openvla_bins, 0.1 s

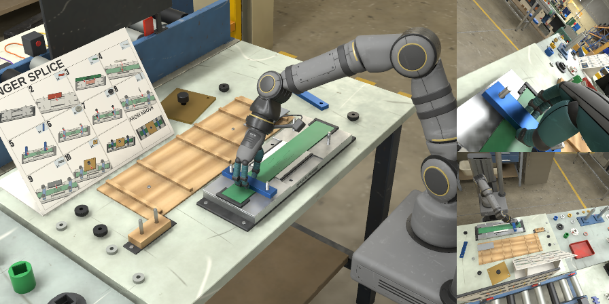R 46 63 1479, 1 82 57, -64 44 -63, 21, tips 13 22 104, 20 55 105, 6 55 105. Base. Camera 953, -2 -81 -58

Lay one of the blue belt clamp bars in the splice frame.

128 128 128 128 128 128 73 128 128 128 128 130 128 128 130 128 128 128 128
